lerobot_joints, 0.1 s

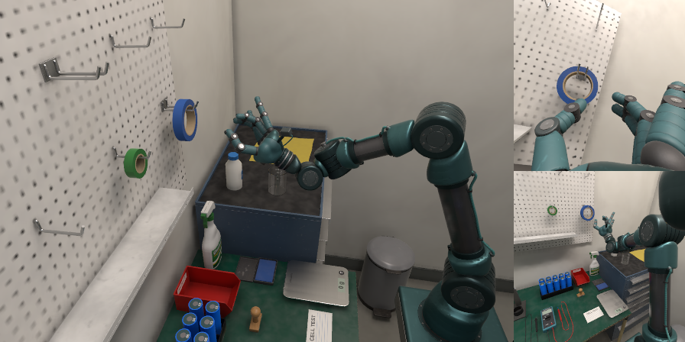R joints 18 19 112 -34 -69 46, 693 -112 1338, 86 -6 51, -23 -93 28, 40, tips 0 -30 144, 35 101 131, 12 28 147, -12 28 147, -35 103 129. Camera 465 756 1779, 16 -82 -55, -98 -19 0
{"j1.pos": 17.7, "j2.pos": 18.5, "j3.pos": 112.0, "j4.pos": -34.3, "j5.pos": -68.7, "j6.pos": 45.7, "grip.pos": 32, "thumb_x.pos": 0.0, "thumb_y.pos": -30.1, "thumb_z.pos": 144.0, "index_x.pos": 34.5, "index_y.pos": 100.7, "index_z.pos": 130.9, "middle_x.pos": 11.5, "middle_y.pos": 27.8, "middle_z.pos": 146.6, "ring_x.pos": -11.5, "ring_y.pos": 27.9, "ring_z.pos": 146.8, "little_x.pos": -34.5, "little_y.pos": 103.1, "little_z.pos": 128.7}

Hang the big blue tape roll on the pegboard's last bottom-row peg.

{"done": true}
